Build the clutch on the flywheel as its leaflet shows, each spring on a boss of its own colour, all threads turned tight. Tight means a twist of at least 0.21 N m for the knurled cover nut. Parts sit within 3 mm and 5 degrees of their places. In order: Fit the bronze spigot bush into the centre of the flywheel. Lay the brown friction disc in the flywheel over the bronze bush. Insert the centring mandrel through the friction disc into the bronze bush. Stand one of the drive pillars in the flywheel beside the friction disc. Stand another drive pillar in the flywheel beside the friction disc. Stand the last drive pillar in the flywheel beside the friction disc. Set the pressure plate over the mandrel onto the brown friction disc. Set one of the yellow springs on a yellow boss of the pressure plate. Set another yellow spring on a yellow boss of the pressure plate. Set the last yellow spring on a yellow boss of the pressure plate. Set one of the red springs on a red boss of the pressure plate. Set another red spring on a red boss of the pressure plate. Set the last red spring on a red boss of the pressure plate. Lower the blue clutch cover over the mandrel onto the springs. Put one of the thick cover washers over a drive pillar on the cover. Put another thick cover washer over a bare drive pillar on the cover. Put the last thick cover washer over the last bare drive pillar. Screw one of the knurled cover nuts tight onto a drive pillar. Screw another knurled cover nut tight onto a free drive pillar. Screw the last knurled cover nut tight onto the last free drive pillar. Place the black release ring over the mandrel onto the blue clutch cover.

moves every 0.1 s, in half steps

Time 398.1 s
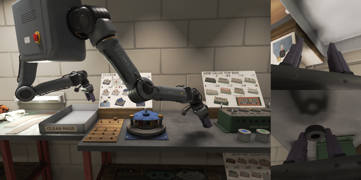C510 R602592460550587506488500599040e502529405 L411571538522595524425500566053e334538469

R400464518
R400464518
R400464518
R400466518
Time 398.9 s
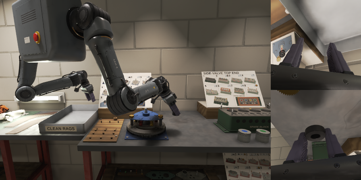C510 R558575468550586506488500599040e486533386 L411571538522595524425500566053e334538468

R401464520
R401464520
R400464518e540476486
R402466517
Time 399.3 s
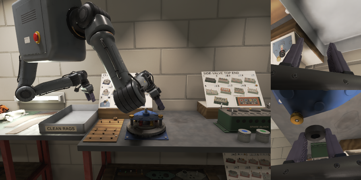C510 R535566472550586506488500599040e494528380 L411571538522595524425500566053e335538468

R407470518
R414478519
R438496514
R464510508
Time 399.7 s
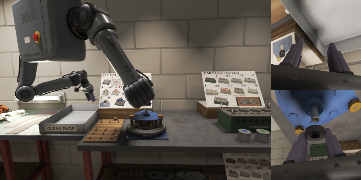C510 R517562475550586506488500599040e502525383 L411571538522595524425500566053e334538468

R484512503
hold
hold
hold
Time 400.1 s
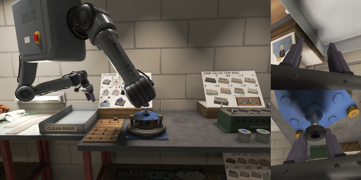C510 R515563475550587506489500599040e502525383 L411571538522595524425500566053e335538468

R501510502
R501520502
R501520502
R500516500
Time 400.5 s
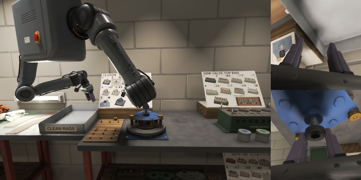C510 R515567476550587506489500599040e503524384 L411571538522595524425500566053e335538468

R500510500
R500504500
hold
hold
R500514500502500499500
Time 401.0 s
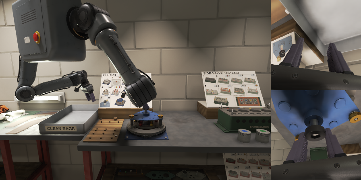C510 R515568476550587506488500599040e503524383 L411571538522595524425500566053e335538468

R500528500
R500528500
R500520500
R500510500
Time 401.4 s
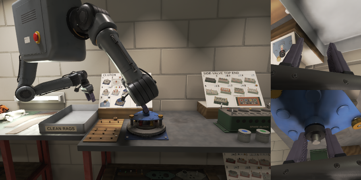C510 R515574476550586506488499599040e505523383 L411571538522595524425500566053e335538468

R500504500
hold
hold
R500500500500500500510
R500502500
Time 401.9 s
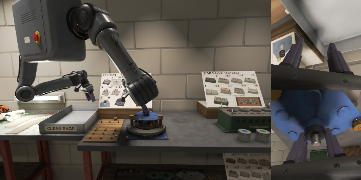C510 R515574476550586506488499599040e505523383 L411571538522595524425500566053e335538468

hold
hold
hold
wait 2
R504476498
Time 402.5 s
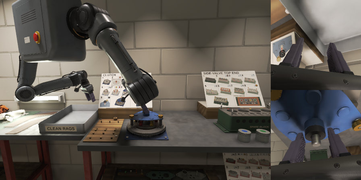C510 R515574476550586506488500599050e505523383 L411571538522595524425500566053e335538468

R509450496500500500530
R527432487
R549426477
R571434467
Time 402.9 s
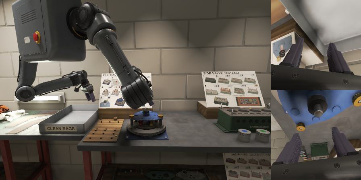C510 R523559472550587507488499599074e500525380 L411571538522595524425500566053e335538468

R583448461
R583456461
R578462463
R560472472
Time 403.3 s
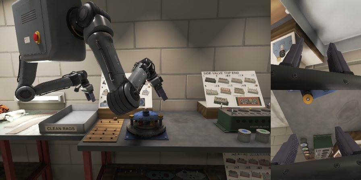C510 R541550463549587507488499599080e488530378 L411571538522595524425500566053e335538468

R541482483
R521490492
hold
hold
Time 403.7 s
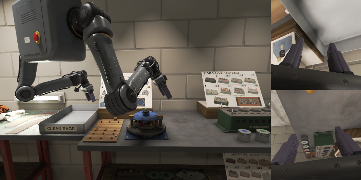C510 R545548462550586506488499599080e486531380 L411571538522595524425500566053e335538468

hold
hold
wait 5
R502500499
hold
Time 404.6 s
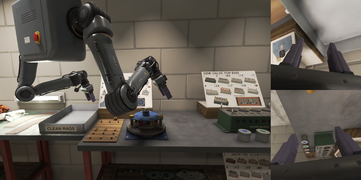C510 R545548462550586506488499599080e486531379 L411571538522595524425500566053e335538468

hold
hold
hold
hold
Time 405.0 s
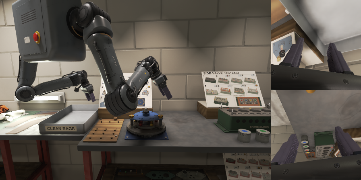C510 R545548462550586506488499599080e486531379 L411571538522595524425500566053e335538468

done
